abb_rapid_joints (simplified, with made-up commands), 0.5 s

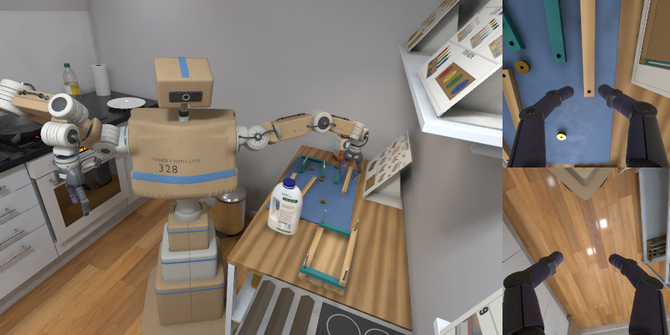R joints 152 46 -118 125 -84 43 124, 294 -311 257, 1 0 -100, 80 61 0, 62, tips 0 -40 146, 0 39 147. L joints 35 110 -113 40 -28 65 -67, -75 810 95, 0 0 -100, 55 83 0, 33, tips 0 25 146, 0 -25 147. Torso joints 461. Base. Camera 1078 39 837, -85 19 -50, 18 98 7
T_ROB_R: MoveAbsJ [152.3,45.7,-117.9,124.6,-83.6,42.7,123.6], v10, fine, tool0;
T_ROB_R: g_MoveTo 62.0;
T_ROB_R: Set_thumb [0.0,-39.6,146.3];
T_ROB_R: Set_index [0.0,39.0,146.8];
T_ROB_L: MoveAbsJ [35.0,110.2,-112.9,40.0,-27.7,64.6,-66.9], v10, fine, tool0;
T_ROB_L: g_MoveTo 32.8;
T_ROB_L: Set_thumb [0.0,24.6,146.4];
T_ROB_L: Set_index [0.0,-24.7,146.5];
Set_torso [461.4];
Set_base [0.0,0.0,0.0];

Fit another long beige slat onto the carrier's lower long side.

T_ROB_R: MoveAbsJ [152.7,45.8,-117.6,125.2,-83.6,42.9,124.2], v150, fine, tool0;
T_ROB_R: Set_thumb [0.0,-39.5,146.3];
T_ROB_R: Set_index [0.0,38.7,146.7];
T_ROB_L: MoveAbsJ [36.1,110.7,-113.5,40.6,-27.6,64.0,-67.2], v100, fine, tool0;
T_ROB_L: g_MoveTo 32.9;
T_ROB_L: Set_index [0.0,-24.5,146.5];
Set_base [-42.7,29.5,-0.5];
